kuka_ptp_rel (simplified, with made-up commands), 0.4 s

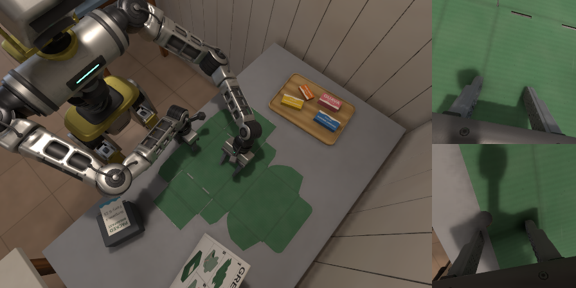R joints 65 -7 -105 86 59 -80 16, 306 108 17, 11 -2 -99, 99 -10 11, 60. L joints 46 29 -55 68 79 -73 -72, 496 125 18, -4 -48 -88, -100 10 0, 59. Torso joints 469. Base. Camera 626 -119 926, -23 30 -92, 79 61 0

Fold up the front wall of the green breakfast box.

R: PTP_REL {A1 0.45, A2 0.53, A3 0.40, A4 -1.16, A5 0.41, A6 0.69, A7 -2.21}
L: GRIP(60.0)
